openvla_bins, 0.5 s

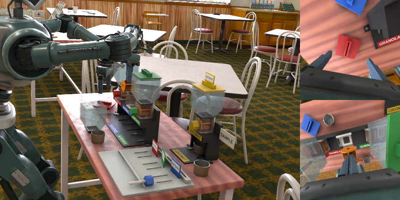R -93 -89 1613, -9 95 31, 39 32 -86, 2. L -236 -60 1912, -10 94 31, -24 28 -93, 106. Base. Camera 667, 8 -95 -31

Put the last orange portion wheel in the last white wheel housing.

144 128 142 128 128 128 0 127 146 141 128 132 128 246 128 128 128
